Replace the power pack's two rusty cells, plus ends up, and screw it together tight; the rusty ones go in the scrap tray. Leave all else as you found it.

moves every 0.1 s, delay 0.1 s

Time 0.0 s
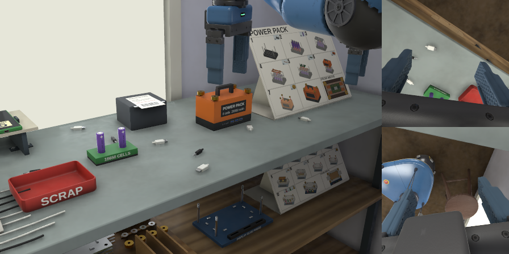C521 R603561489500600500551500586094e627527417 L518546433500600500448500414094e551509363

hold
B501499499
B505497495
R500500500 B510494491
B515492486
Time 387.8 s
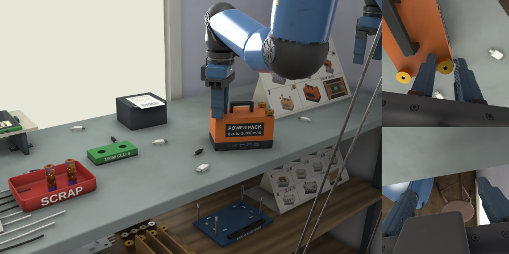C521 R635561546500600500579500561094e631527470 L518582480500600500489500401030e542528403

L500500500500441500500
L500500500500441500500
L500500500500442500500
L500500500500442500500
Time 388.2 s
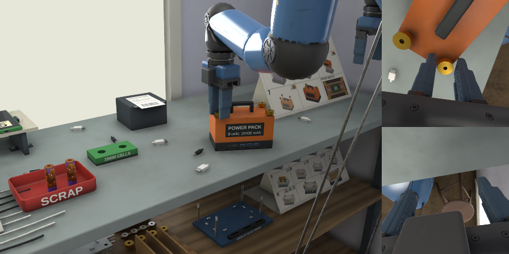C521 R635561546500600500579500561094e631527470 L518582480500600500571500430030e542528403

L500499500500442500500
L500499500500442500500
L500500500500455500500
L500500500500479500500
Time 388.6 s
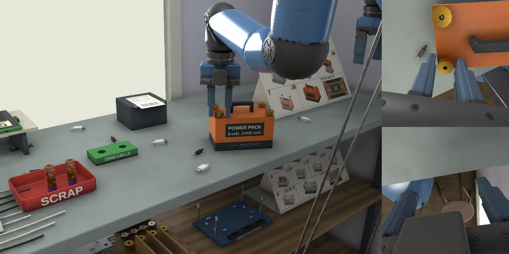C521 R635561546500600500579500561094e631527470 L518582480500600500600500504030e542528403

hold
hold
L500500500500500501482
hold
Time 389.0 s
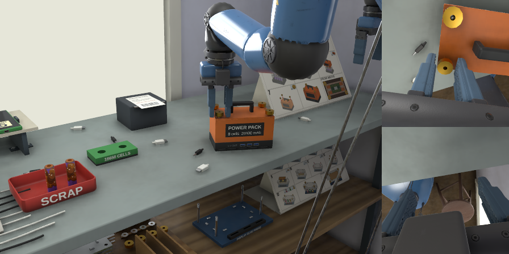C521 R635561546500600500579500561094e631527470 L518582480500600500600500508030e542528403

hold
hold
hold
hold
L501500499500505499500
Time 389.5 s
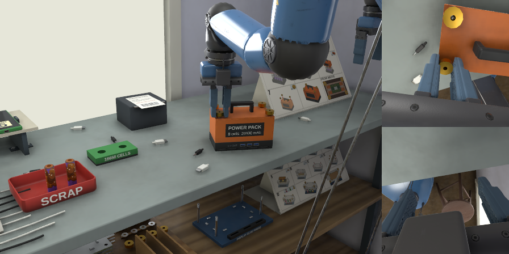C521 R635561546500600500579500561094e631527470 L518582480500600500600500508020e542528403

L501500499500525499500
L501500499500547500500
L501500499500556500500
L501500499499558500500
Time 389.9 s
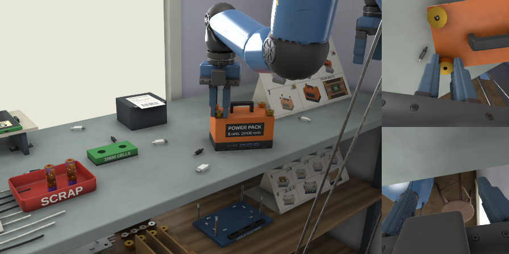C521 R635561547500600500579500561094e631527470 L518582480500600501592500460020e542528403

L500500499499558500500
L500500499500558500500
L500500499500558500500
L500500499500558500500
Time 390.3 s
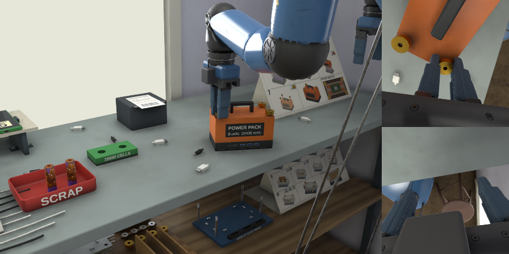C521 R635561546500600500579500561094e631527470 L518582480500600500526500404020e542528403

L500500499500558500500
L500500500500558500500
L500500500500558500500
L500500500500559500500
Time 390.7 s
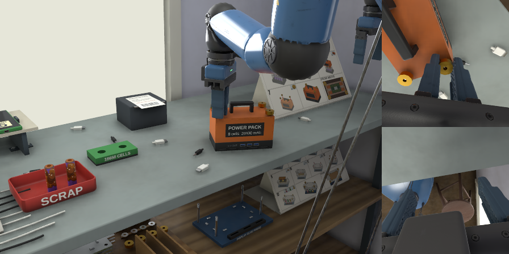C521 R635561546500600500579500561094e631527470 L518582479500600500441500419020e542528403

L500500500499558500500
L500500500499558500500
L500500500500559500500
L501500500500558500500
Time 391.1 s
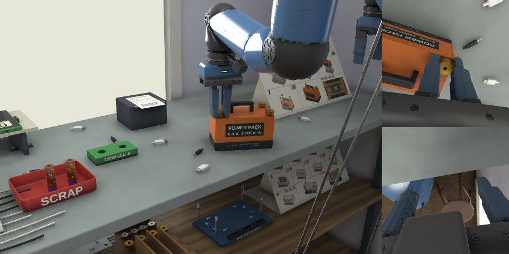C521 R635561546500600500579500561094e631527470 L518582479500600500400500496020e542528403

L501500500500558500500
L501500500500558500500
L501500500500558500500
L501500500500558500500
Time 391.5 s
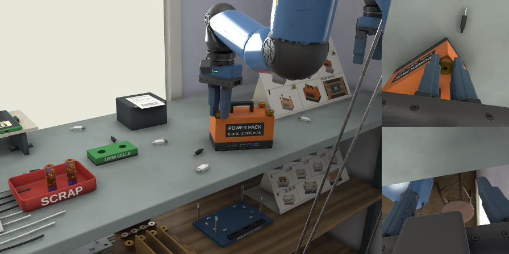C521 R634561546500600500579500561094e631527470 L518582479500600500434500575020e542528403

L501500500500559500500
L501500500500559500500
L501500500500558500500
L501500499499558500500
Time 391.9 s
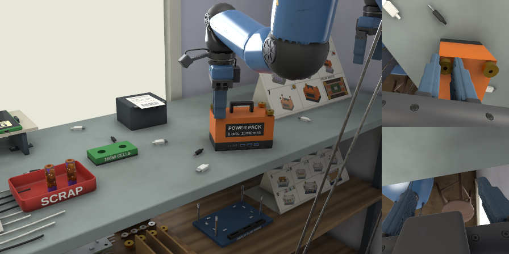C521 R635561546500600500579500561094e631527470 L518582479500600501518500598020e542528403

L501500499499558500500
L501500499500554500500
L501500499500533500500
L501499499500512500500
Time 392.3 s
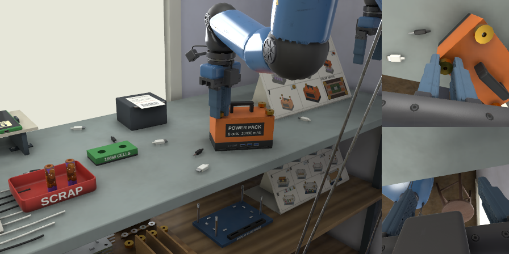C521 R635561547500600500579500561094e631527470 L518582480500600500584500555020e542528403

hold
hold
L501499499500499500510
hold
hold
